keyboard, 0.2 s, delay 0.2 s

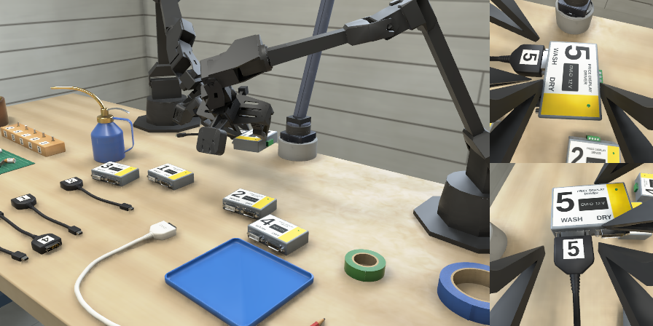R -16 319 1010, 62 70 -36, -49 -1 -87, 57. L 12 308 940, 35 75 57, 87 -3 -49, 59. Camera 1278, 0 37 93, 100 0 0

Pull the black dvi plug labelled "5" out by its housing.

R> x5 L> x4
